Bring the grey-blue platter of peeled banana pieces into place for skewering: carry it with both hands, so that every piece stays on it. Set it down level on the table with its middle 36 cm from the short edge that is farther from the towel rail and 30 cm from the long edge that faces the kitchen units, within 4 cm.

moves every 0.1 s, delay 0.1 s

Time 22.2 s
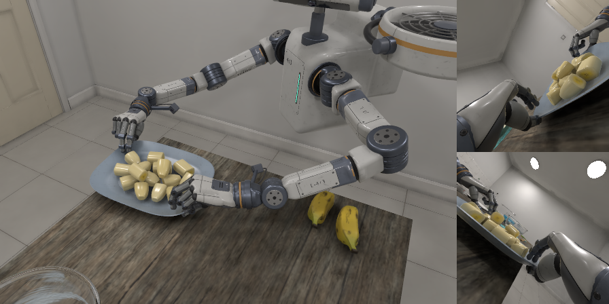C537 R428648444484566427494425434005t514536624i523555623m506557623r489543556l478542551e486631536 L472647388427568496568573490016t514472626i524441625m506440625r490460566l479461559e586610394

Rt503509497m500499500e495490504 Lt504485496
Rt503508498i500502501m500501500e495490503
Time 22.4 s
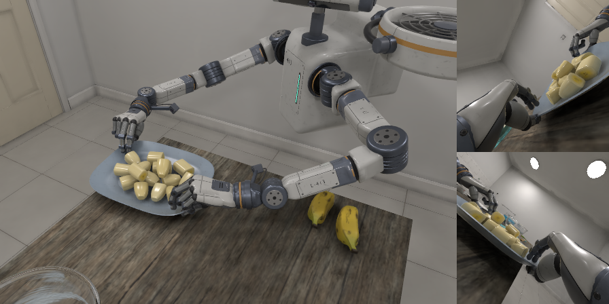C537 R428648444484566427494425434006t514535624i523556624m506557623r489543556l478542551e485629537 L472646388427568496568573490013t514469625i524441625m506440625r490460566l479461559e586610394

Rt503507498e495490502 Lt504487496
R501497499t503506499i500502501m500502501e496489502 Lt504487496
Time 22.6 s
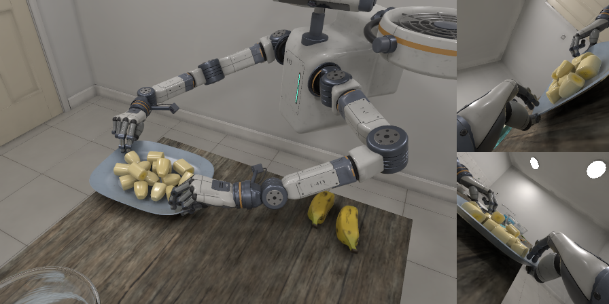C537 R428648444484566427494425434007t514535624i523556624m506557623r489543556l478542551e485627538 L472647388427568496568573490012t514468625i524441625m506440625r490460566l479461559e586610394

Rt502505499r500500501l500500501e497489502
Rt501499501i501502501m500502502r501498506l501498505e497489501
